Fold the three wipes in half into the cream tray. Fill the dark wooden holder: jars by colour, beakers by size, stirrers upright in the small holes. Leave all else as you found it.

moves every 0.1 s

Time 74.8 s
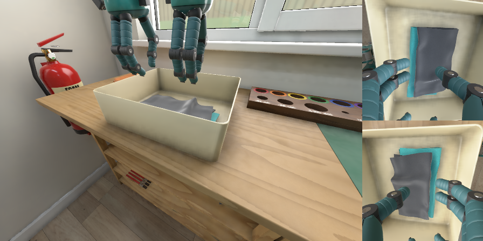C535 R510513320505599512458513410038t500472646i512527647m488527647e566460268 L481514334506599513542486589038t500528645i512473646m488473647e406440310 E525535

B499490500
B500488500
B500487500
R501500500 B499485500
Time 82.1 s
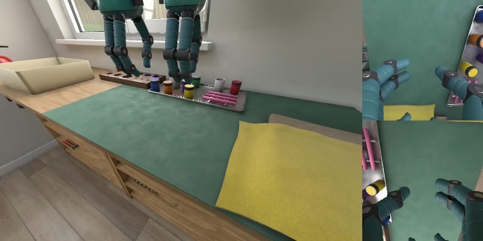C534 R504513319505599513462513408038t500472646i512527647m488527647e562459269 L474513331505599513538486591038t500528645i512473646m488473647e400440303 E522535

E413493
E418493
E444496
hold
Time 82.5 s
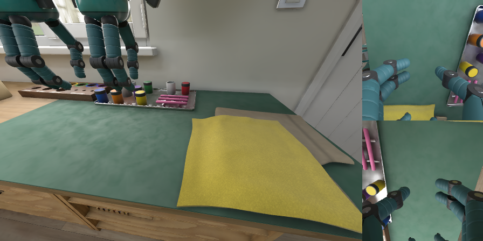C533 R474516312500599513495513401038t500472646i512527647m488527647e545462284 L441516313501599514506486599038t500528645i512473646m488473647e381443263 E502533

hold
hold
hold
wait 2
R503500500 L502500500
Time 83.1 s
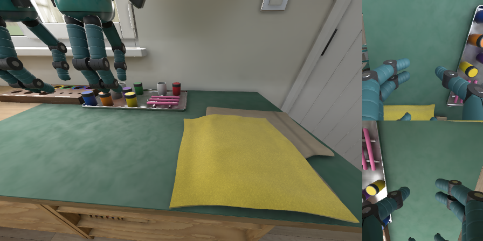C534 R472514311500599513500513401038t500472646i512527647m488527647e545461288 L439515311500599514501486599038t500528645i512473646m488473647e382441258 E500533

R507500499 L506501499
R512500498 L511502499
R518500498499501500500 L515502499499501500500
R524501498498501500500 L520502498498501500500
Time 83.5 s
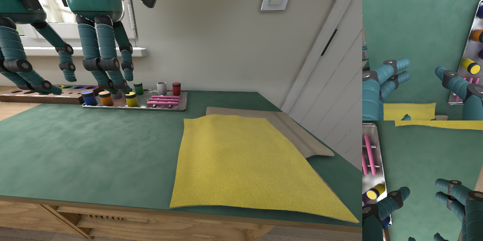C534 R477514311500599513500513401038t500472646i512527647m488527647e550461289 L444515311500599513501487599038t500528645i512473646m488473647e385442260 E500533

R529501497498501500500 L524503498498501500500
R534501496498501500500 L527504498
R537500495498501500500 L530504497499501500500
R538501495498502500500 L531505497498501500500
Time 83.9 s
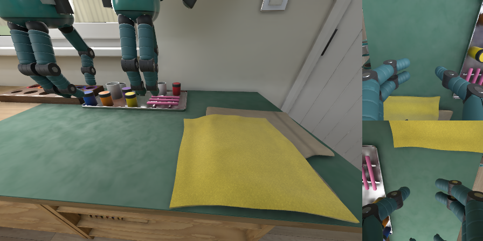C534 R491515309499599511498511401038t500472646i512527647m488527647e565463289 L456517309500599511502489599038t500528645i512473646m488473647e392443268 E500533

R538501496498502500500 L531505497498501500500
R537501496498501500500 L531505497498501500500e524499517
R537501495498501499500 L531504497498501500500
R538501495498501499500 L531504497498501500500
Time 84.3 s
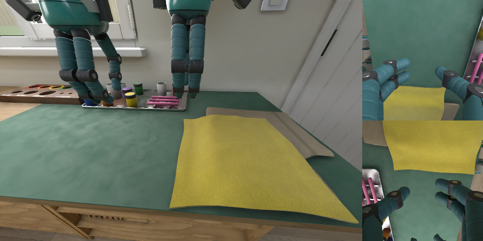C533 R503514305500600508495508400038t500472646i512527647m488527647e576463285 L464518307500600508505492600038t500528645i512473646m488473647e397442276 E500533

R538502495497501500500 L530506496498502500500
R538501496498501500500e535498489 L530505497
R537500496498501500500e534496487 L531504497498501499500
R537501495498502500500 L531504497498501500500
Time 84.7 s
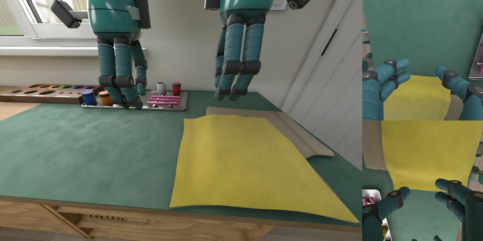C534 R525516304500600505494505400038t500472646i512527647m488527647e596463282 L483521306500600505506495600038t500528645i512473646m488473647e413445282 E500533

R538500496498502500500 L531503497498501500500
R538501496 L531505497498501500500
R537501496498501499500 L530505497498501500500
R535501496498501499500 L528504497
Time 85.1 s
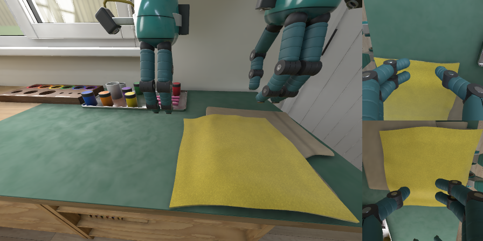C534 R541516302500600503492503400038t500472646i512527647m488527647e610463273 L496523305500600502508498600038t500528645i512473646m488473647e426447287 E500533

R531501496498501500500 L525504497499501499500
R525501497 L521503498499501499500e520501503
R520500498499501500500 L516503499499501500500
R514500498 L511502499
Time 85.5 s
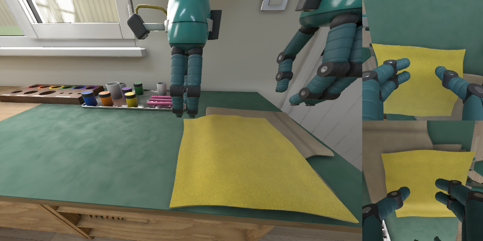C534 R553516300500600501491501400038t500472646i512527647m488527647e619462265 L506524304500600500509500600038t500528645i512473646m488473647e435448288 E500533

R509501499 L507502499
L503500500
hold
hold
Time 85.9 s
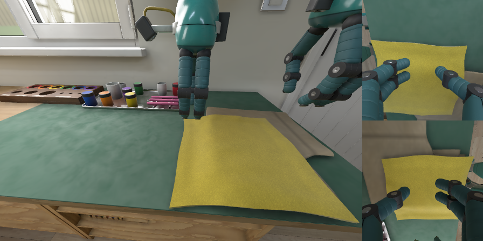C534 R555516300500600500491500400038t500472646i512527647m488527647e620462264 L508525304500600500509500600038t500528645i512473646m488473647e437449288 E500533

L500502500
L500506500
L501512499
L501517498
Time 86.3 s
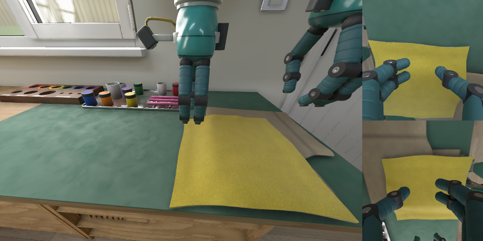C534 R555516300500600500491500400038t500472646i512527647m488527647e620462264 L508529304500600500509500600038t500528645i512473646m488473647e437450289 E500533

L502521498499501500500
L502523498
L501524498
L501524498
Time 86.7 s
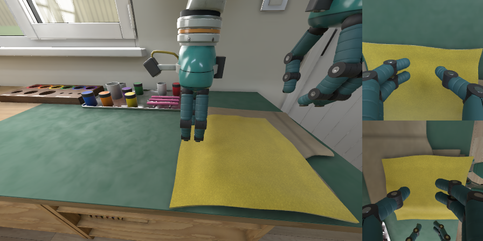C534 R555516300500600500491500400038t500472646i512527647m488527647e620462264 L509539303500600500510500599038t500528645i512473646m488473647e439456290 E500533

L501522498
L501518498
L501512499
L501508500
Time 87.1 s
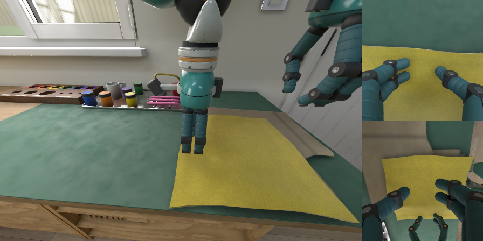C534 R555516300500600500491500400038t500472646i512527647m488527647e620462264 L509546302500600499510501599038t500528645i512473646m488473647e440461290 E500533

L500504500
hold
hold
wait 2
L500502500
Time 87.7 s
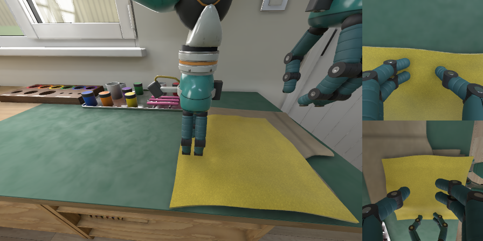C534 R555516300500600500491500400038t500472646i512527647m488527647e620462264 L509546302500600500510500599038t500528645i512473646m488473647e440462290 E500533

L500503500
L500503500
L501503500
L501504500
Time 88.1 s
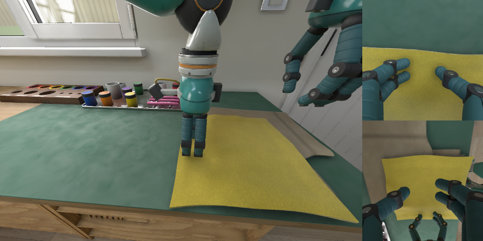C534 R555516300500600500491500400038t500472646i512527647m488527647e620462264 L509548302500600500510500599038t500528645i512473646m488473647e441462290 E500533

L500503500
L500503500
L500503500
hold
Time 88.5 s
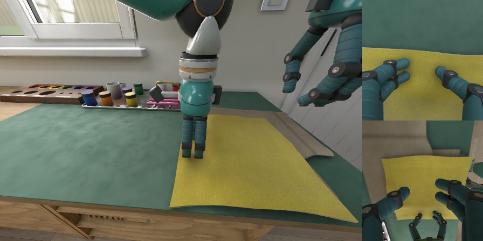C534 R555516300500600500491500400038t500472646i512527647m488527647e620462264 L509549302500600500510500599038t500528645i512473646m488473646e441463290 E500533

Li500500501
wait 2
Lt500495500i500505500m500505500
hold
Li500505500
L500503500t500495500i500506500m500505500
Lt500495500m500505500
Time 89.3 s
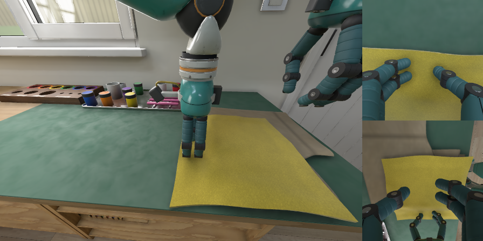C534 R555516300500600500491500400038t500472646i512527647m488527647e620462264 L509549302500600499510501599033t500525646i512474647m488476647e441463290 E500533

Lt500494500i500501500m500505500
L500502501t500494499m500506499
Lt500493499i500501499m500506499
Lt500493499m500506499
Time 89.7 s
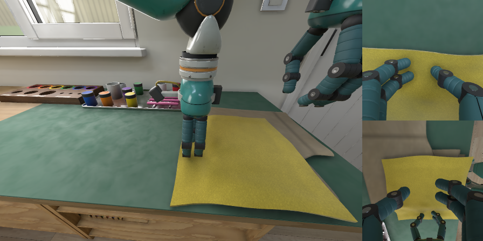C534 R555516300500600500491500400038t500472646i512527647m488527647e620462264 L509549302500600499510501599027t500520646i512474647m488479647e441463290 E500533

L500503500m500506500
Lt500495500i500501500
Lt500495500m500506500
Lt500494500m500502499
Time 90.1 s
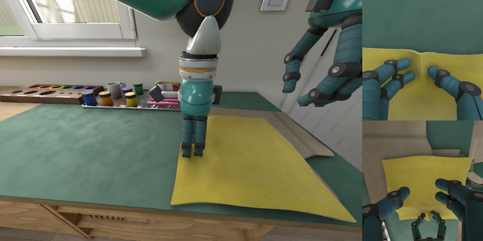C534 R555516300500600501491501400038t500472646i512527647m488527647e620462264 L509549302500600499510501599022t500516646i512474647m488481648e441463290 E500533

Lt500494499
Lt500493499
L500502500t500493497i500505499m500507498
Lt500481491i500515496m500517494
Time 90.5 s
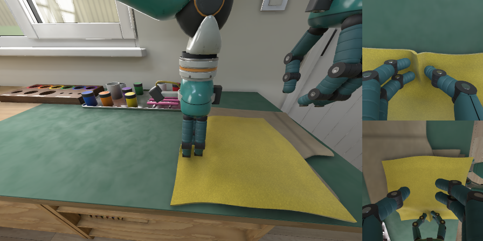C534 R555516300500600500491500400038t500472646i512527647m488527647e620462264 L509549302500600499510501599014t500510645i512474646m488482647e441463290 E500533

L500503500t500473483i500525491m500526489
Lt500474482i500525490m500525488
Lt500478485m500523489
L500502500i500516494
hold
L500502500
L500503500
hold
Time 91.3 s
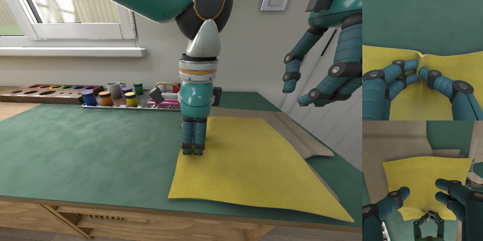C534 R555516300500600500491500400038t500472646i512527647m488527647e620462264 L509549302500600500510500599000t500502641i512486644m488488645e441463290 E500533

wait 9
L499502501
R499500500 L498501501
R498500501 L496499501
R496500501499500500500 L495498501
R495501500 L493496501
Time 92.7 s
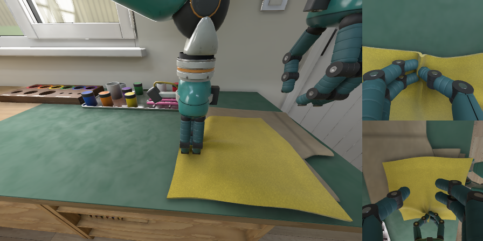C534 R554516300500600500491500400038t500472646i512527647m488527647e619462265 L508549302500600499510501599000t500502641i512486644m488488645e440463290 E500533

R494501500 L493494501
R492501501 L492495501
R490502501 L490497501
R487503501 L487498502
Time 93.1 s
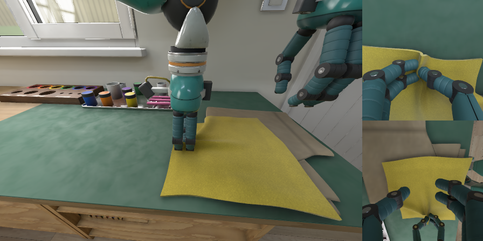C534 R551517300500600500490500400038t500472646i512527647m488527647e617463267 L504547303500600500510500599000t500502641i512486644m488488645e436461290 E500533

R485503502 L485499502
R484502502 L483500502
R483503501 L483500503
R483503501 L483500503
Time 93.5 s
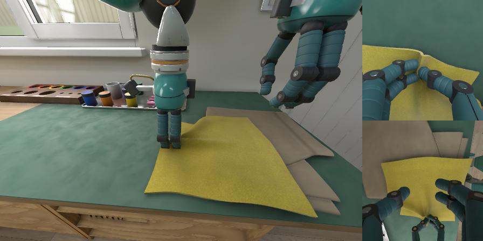C534 R544518301500600500491500400038t500472646i512527647m488527647e612464272 L497546304500600500510500599000t500502641i512486644m488488645e430460289 E500533

R483503502 L483500503
R483503502 L483500503
R483503502e486499510 L483501503
R483503502 L483501502
